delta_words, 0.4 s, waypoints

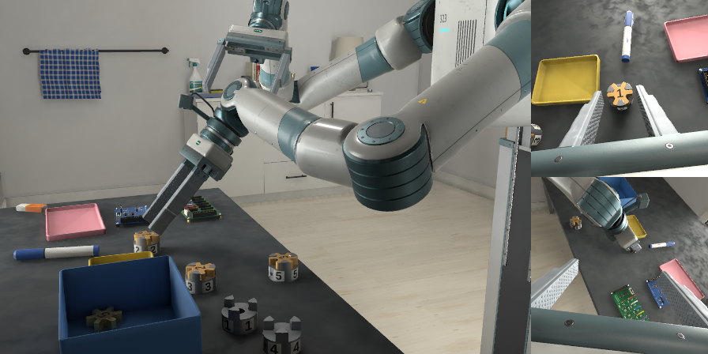R -53 83 1112, -26 66 -71, -97 -13 22, 128. L -192 290 884, -61 76 -24, -37 1 93, 52. Camera 345, 0 23 97, 100 0 0

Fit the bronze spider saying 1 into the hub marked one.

R right 0 L down 15 tipaway 0
